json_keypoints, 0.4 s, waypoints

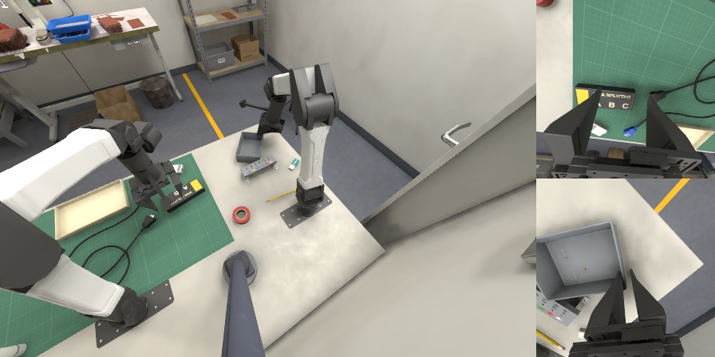R 452 -321 51, 14 17 -98, 79 -61 1, 16. L 268 102 111, -5 3 -100, -7 100 3, 75. Camera -100 -36 632, 46 -28 -84, -52 -86 0
{"right": {"points": [435.9, -340.8, 168.0, 438.0, -309.9, 50.7, 466.3, -331.5, 50.9]}, "left": {"points": [274.1, 98.1, 230.5, 264.9, 149.2, 112.3, 271.7, 54.5, 109.0]}}

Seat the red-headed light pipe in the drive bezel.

{"right": {"points": [435.0, -340.3, 172.3, 435.7, -309.3, 55.1, 464.1, -330.9, 54.9]}, "left": {"points": [272.7, 96.3, 230.3, 265.4, 148.2, 112.4, 271.8, 53.5, 108.6]}}
